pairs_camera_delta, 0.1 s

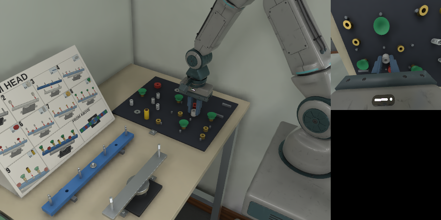R 107 1 1182, -2 79 61, -86 -32 40, 20. Base. Camera 738, 2 -80 -60

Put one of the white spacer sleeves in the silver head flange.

position x=-9 y=-15 z=-34 grip=-20 | base forward=+0 left=+0 turn_left=+0.0
